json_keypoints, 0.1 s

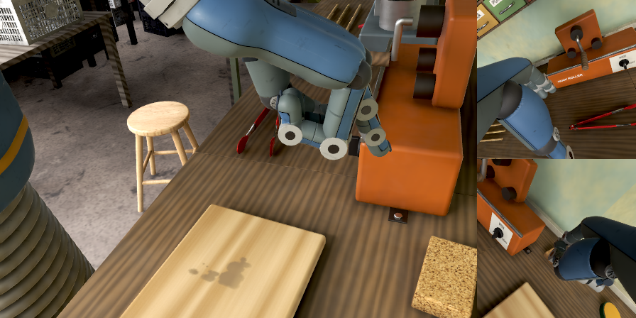R 738 -241 185, 2 0 -100, 100 -3 2, 0, tips 56 124 152, 49 169 198, 9 64 103, -18 60 95. L 666 241 268, 0 0 -100, -100 0 0, 154, tips 26 17 196, 37 -167 198, 7 -168 200, -22 -169 194. Camera 696 -631 461, -7 82 -57, 100 2 -9
{"right": {"points": [734.8, -241.0, 305.3, 727.6, -240.7, 185.1, 747.6, -241.2, 185.5], "thumb": [55.8, 123.9, 151.6], "index": [49.4, 169.3, 197.7], "middle": [9.1, 64.4, 103.2], "ring": [-18.2, 60.4, 95.0]}, "left": {"points": [666.8, 240.4, 388.4, 579.5, 240.7, 268.7, 753.1, 240.6, 268.1], "thumb": [26.4, 17.3, 196.4], "index": [37.1, -167.1, 198.5], "middle": [7.1, -167.7, 199.6], "ring": [-22.1, -168.6, 193.7]}}

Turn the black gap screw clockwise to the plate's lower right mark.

{"right": {"points": [711.8, -189.9, 288.9, 715.7, -192.1, 168.6, 735.4, -194.2, 170.9], "thumb": [56.1, 124.7, 151.0], "index": [50.0, 175.2, 193.9], "middle": [9.1, 64.4, 103.1], "ring": [-18.1, 60.4, 94.8]}, "left": {"points": [666.1, 241.7, 388.0, 579.1, 241.8, 268.1, 752.7, 241.6, 267.8]}}
